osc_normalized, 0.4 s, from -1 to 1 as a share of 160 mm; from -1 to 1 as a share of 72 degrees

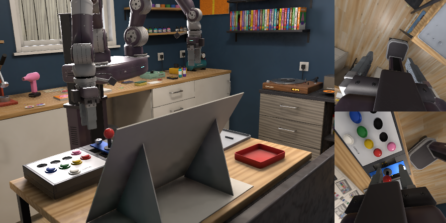R 247 -519 964, 0 -1 -100, -83 56 -1, 47. L 379 190 1087, 0 0 -100, 0 -100 0, 94. Base. Camera 886 -1358 1263, -38 89 -25, 92 39 -3

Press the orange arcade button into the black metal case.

[0.523, 0.460, -0.028, 0.000, -0.002, 0.000, 0.00, 0.002, 0.000, -0.001, 0.000, 0.000, 0.000, -1.00, 0.000, 0.000, 0.000]
